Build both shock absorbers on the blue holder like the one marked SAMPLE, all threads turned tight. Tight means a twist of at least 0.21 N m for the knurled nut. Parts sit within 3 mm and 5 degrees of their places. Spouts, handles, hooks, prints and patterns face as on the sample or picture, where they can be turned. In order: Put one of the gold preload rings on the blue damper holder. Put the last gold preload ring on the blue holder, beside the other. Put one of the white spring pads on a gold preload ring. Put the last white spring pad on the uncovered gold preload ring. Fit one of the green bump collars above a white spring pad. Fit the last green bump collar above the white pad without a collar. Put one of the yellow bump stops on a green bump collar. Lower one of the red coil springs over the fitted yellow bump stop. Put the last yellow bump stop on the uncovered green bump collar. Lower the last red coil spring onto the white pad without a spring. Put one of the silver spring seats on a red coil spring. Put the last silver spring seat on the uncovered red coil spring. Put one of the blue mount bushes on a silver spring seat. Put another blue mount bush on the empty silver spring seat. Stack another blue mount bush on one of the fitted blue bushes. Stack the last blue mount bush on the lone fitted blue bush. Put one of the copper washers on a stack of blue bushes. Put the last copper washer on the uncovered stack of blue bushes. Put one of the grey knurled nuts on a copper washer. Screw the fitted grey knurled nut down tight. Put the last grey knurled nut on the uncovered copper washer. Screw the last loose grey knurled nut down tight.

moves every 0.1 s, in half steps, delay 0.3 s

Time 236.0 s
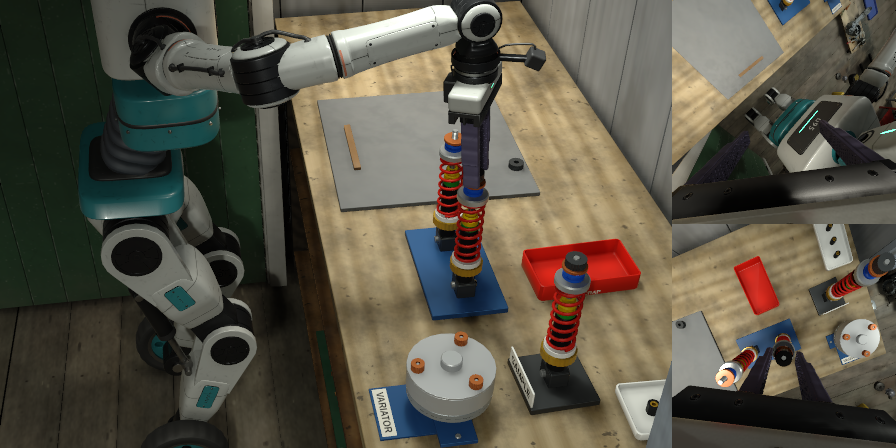C538 R554715556508600497462500407042e475665549 L470664697478591464463458417128e441637771

hold
hold
R500500500500500500460
R500500500500500500460
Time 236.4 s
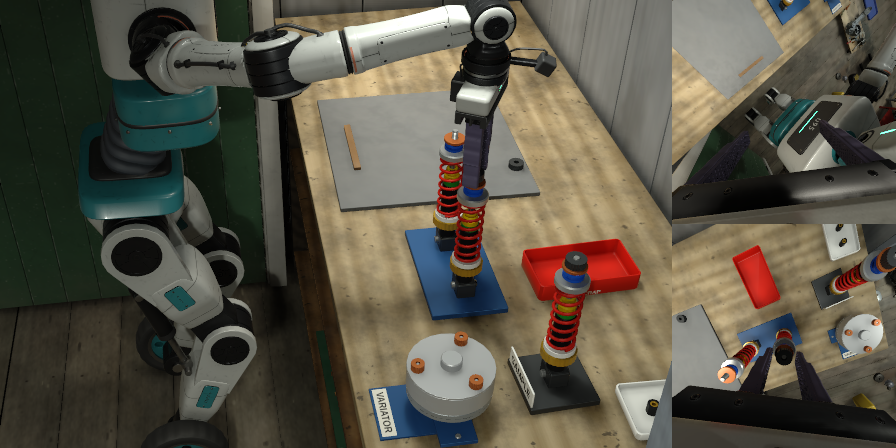C538 R553715557500600500462500407042e479664553 L470664697478591464463458417128e441637771

R500500500500500500460
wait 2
R502500500500500500490
R502500500500504500490
R502500500500528500490
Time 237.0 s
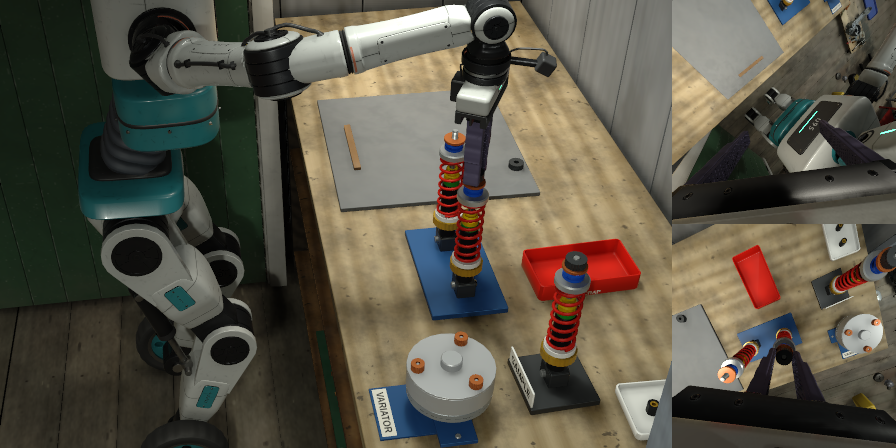C538 R553715556500600500462500407029e480664553 L470664697478591464463458417128e441637771

R502500500500556500500e498492502
R502500500500584500500
R502500500500602500500
R502500500500610500500
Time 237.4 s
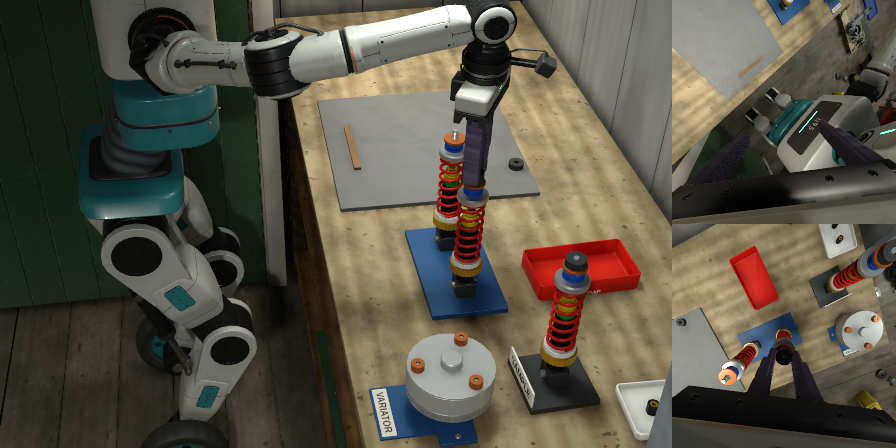C538 R553715556500600500459500409029e480664554 L470664697478591464463458417128e441637771

R502500500500612500500e498492504
R502500500500612500500
R502500500500612500500
R502500500500612500500
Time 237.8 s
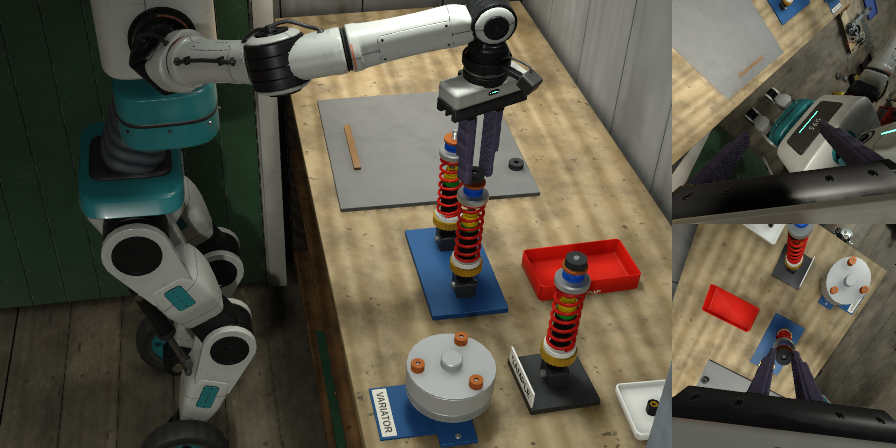C538 R553715556500600500408500461029e480663554 L470664697478591464463458417128e441637771

R502500500500612500500
R502500500500612500500
R502500500500612500500
R502500500500612500500
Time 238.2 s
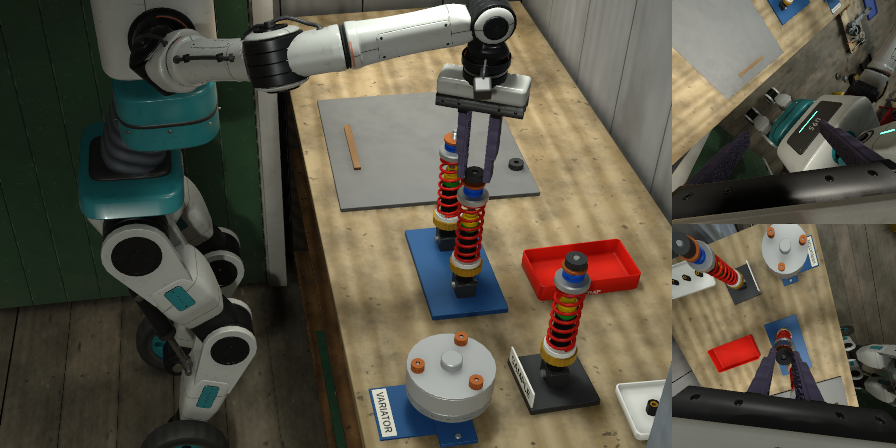C538 R553715556500600500410500543029e479662554 L470664697478591464463458417128e441637771

R502500500500612500500e502506498
R502500500500612500500
R502500500500612500500
R502500500500610500500
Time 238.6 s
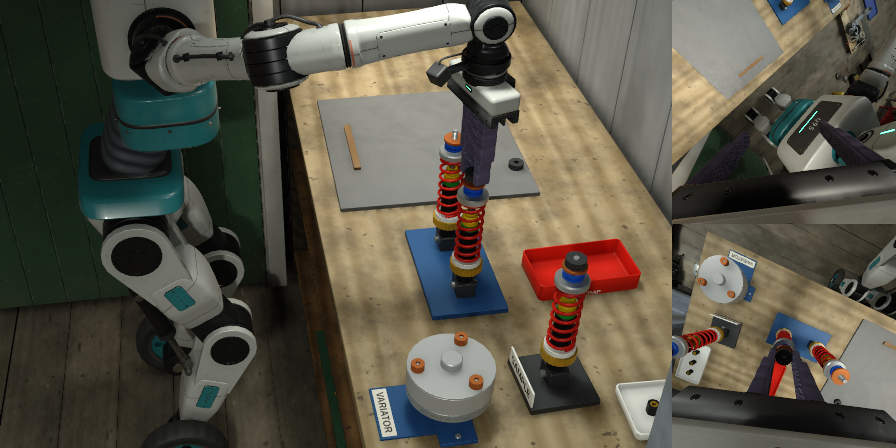C538 R553715556500600500471500596029e479661554 L470664697478591464463458417128e441637771

R502500500500610500500
R502500500500612500500
R502500500500612498500
R502500500500612498500
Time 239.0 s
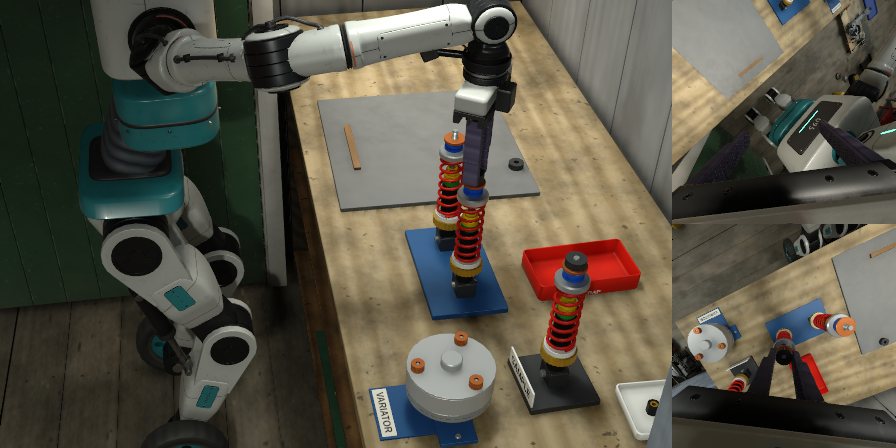C538 R553715556500600500551500586029e479662554 L470664697478591464463458417128e441637771

R502500500500612500500
R502500500500612500500
R502500500500610500500
R502500500500610500500e502508498
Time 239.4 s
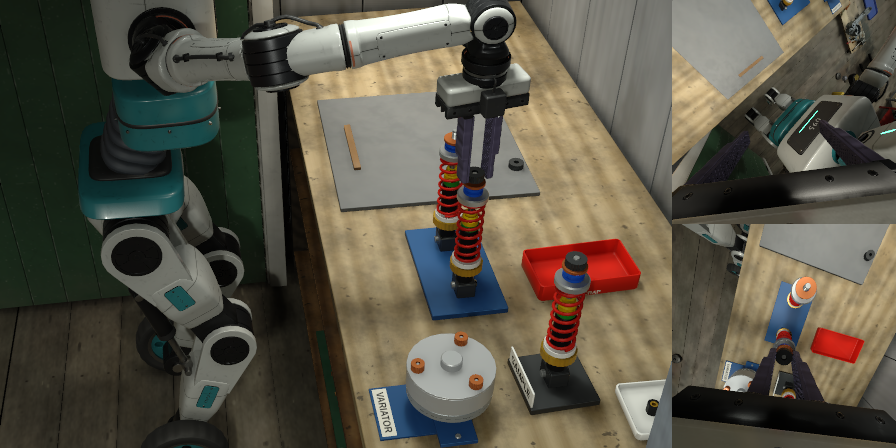C538 R553715556500600500598500519029e479661554 L470664697478591464463458417128e441637771

R502500500500608500500
R502500500500594500500
R502500500500574500500
R502500500500542500500
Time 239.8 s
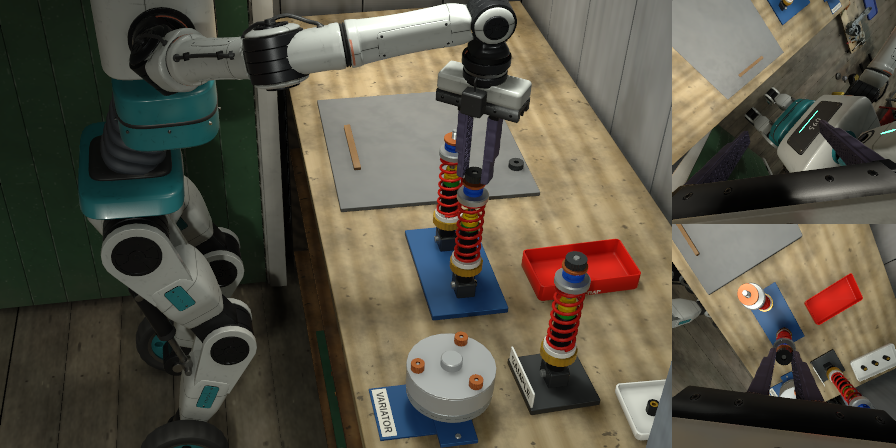C538 R553715556500600500581500441029e479662554 L470664697478591464463458417128e441637771

hold
R502500500500502498500
hold
hold
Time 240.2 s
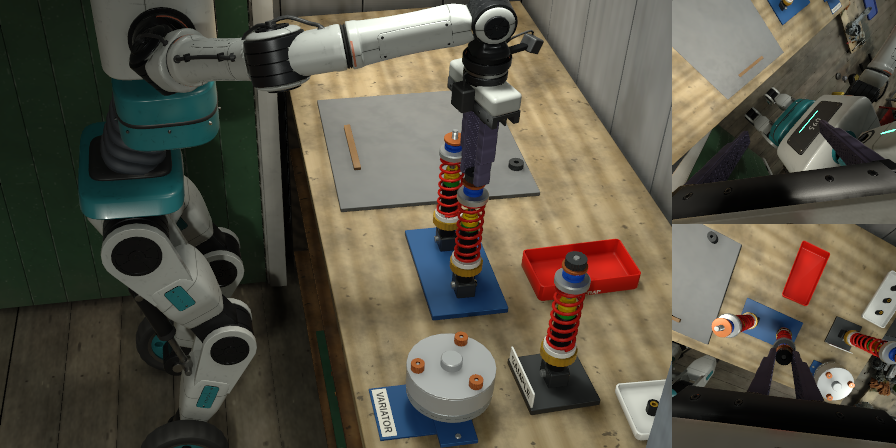C538 R553715556500600500538500408029e480662554 L470664697478591464463458417128e441637771

R502500500500498500513
hold
hold
hold
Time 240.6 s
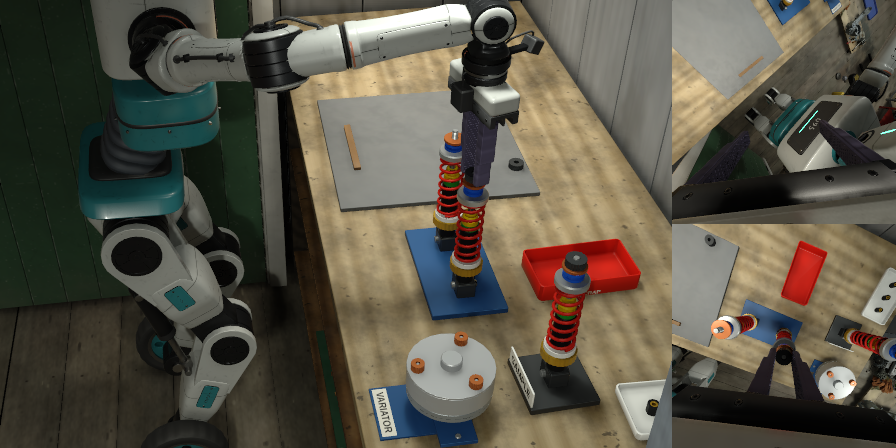C538 R553715556500600500537500407029e479662554 L470664697478591464463458417128e441637771

hold
hold
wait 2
R500502500500496500500
R498500500500478500500
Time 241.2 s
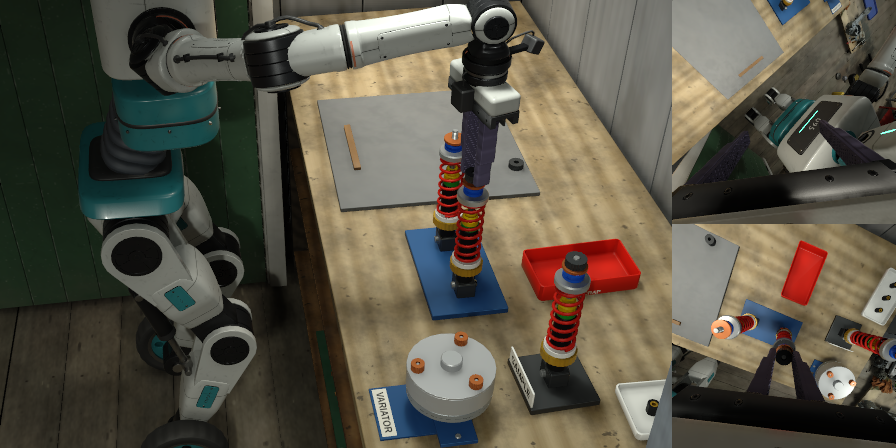C538 R553715556500600500537500407030e479662554 L470664697478591464463458417128e441637771

R498500500500454500500
R500500500500424500500
R500500500500402500500
R500500500500394500500
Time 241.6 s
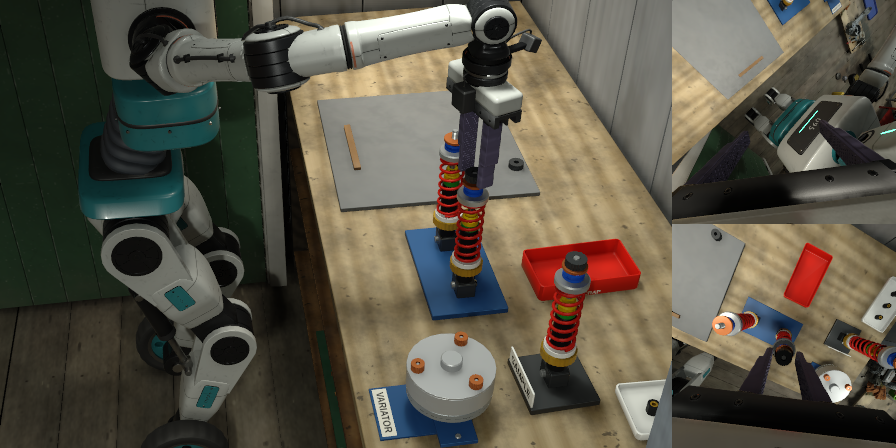C538 R553715556500600500548500412042e479662554 L470664697478591464463458417128e441637771

R500502500500392500500
R500500500500390500500
R500500500500390500500
R500500500500390500500e498498500
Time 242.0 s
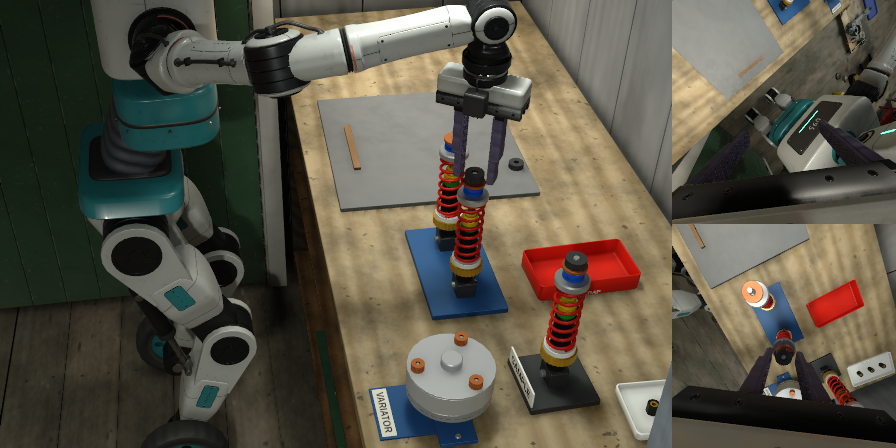C538 R553716557500600500594500466042e480663554 L470664697478591464463458417128e441637771

R500500500500392500500
R500498500500392498500
R500502500500390500500
R500500500500390500500
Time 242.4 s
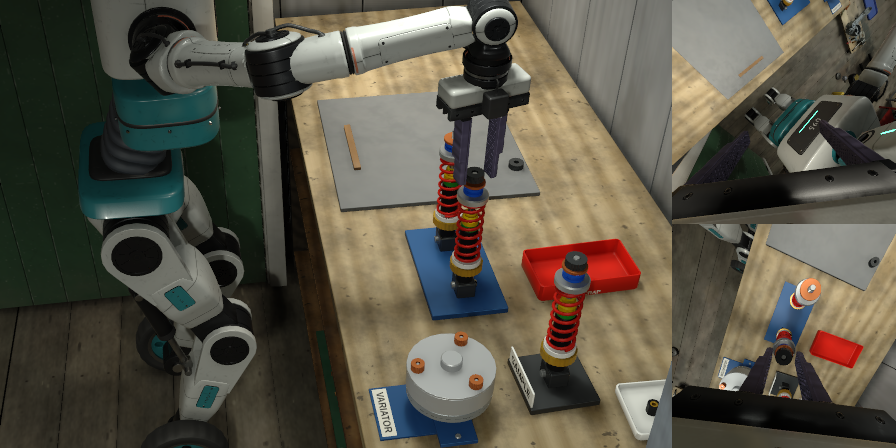C538 R553716557500600500589500545042e480664553 L470664697478591464463458417128e441637771

R500500500500392500500
R500500500500392500500
R500500500500390500500e496502500
R500500500500390498500
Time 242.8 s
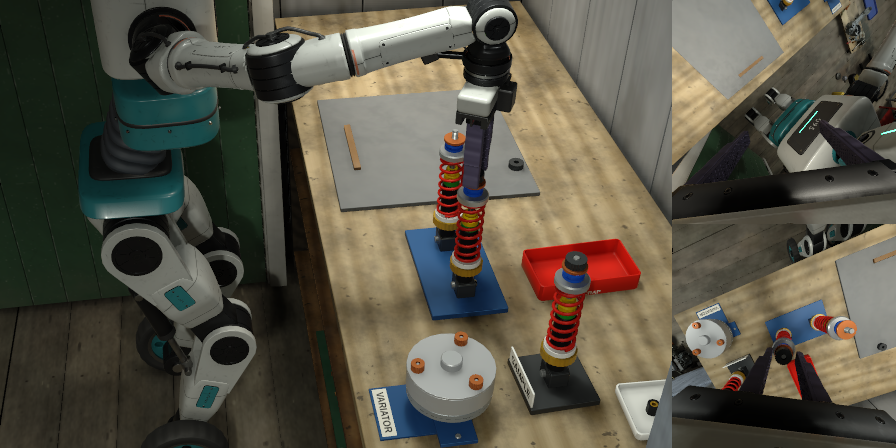C538 R553715557500600500528500596042e480665553 L470664697478591464463458417128e441637771

R500500500500392498500
R500500500500392500500
R500500500500390500500
R502500500500390500500e502498502
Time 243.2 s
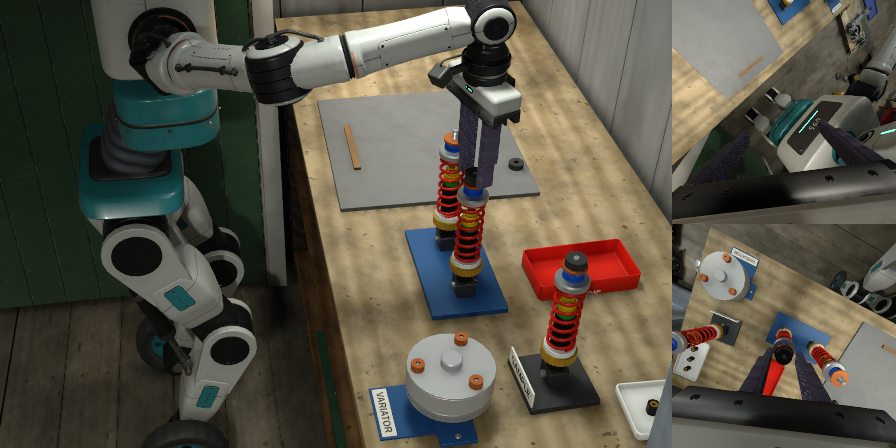C538 R553716557501600500449500586042e480666553 L470664697478591464463458417128e441637771

R500500500500392500500
R500500500500392500500
R500502500498390500500
R500500500498390500500
